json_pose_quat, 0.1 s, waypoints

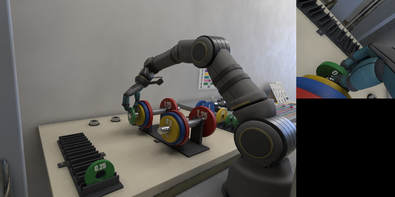R 533 83 121, 0 0 -100, 4 100 0, 4, tips 15 32 104, 19 49 105, 6 48 105. Base. Camera -88 439 301, 80 -57 -18, -57 -82 4
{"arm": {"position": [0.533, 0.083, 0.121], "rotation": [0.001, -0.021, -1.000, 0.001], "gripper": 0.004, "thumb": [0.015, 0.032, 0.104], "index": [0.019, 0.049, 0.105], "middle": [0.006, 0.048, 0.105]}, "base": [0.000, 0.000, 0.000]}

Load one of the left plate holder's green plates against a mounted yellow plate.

{"arm": {"position": [0.532, 0.083, 0.122], "gripper": 0.000, "thumb": [0.016, 0.043, 0.100], "index": [0.018, 0.042, 0.103], "middle": [0.005, 0.044, 0.103]}, "base": [0.000, 0.001, 0.000]}
